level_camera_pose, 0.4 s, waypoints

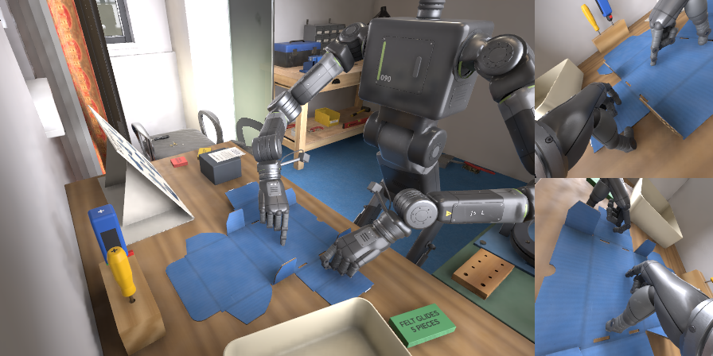R 31 539 639, -1 100 -1, 18 -1 -98, 69, tips 16 -12 122, 15 101 125, 6 44 74, -10 40 66, -21 39 60. L 174 552 512, -18 98 12, 92 13 36, 32, tips 18 -14 108, 16 -78 108, 6 -43 74, -10 -41 66, -21 -39 60. Base. Camera 553, 0 51 86, 100 0 0
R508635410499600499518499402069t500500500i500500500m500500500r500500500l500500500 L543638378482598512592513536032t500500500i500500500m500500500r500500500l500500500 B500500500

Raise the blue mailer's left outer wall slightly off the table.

R509640411500600500518500402055t503504501i504490502m500500499 L542639377481597511592514536028t498497499l501500500
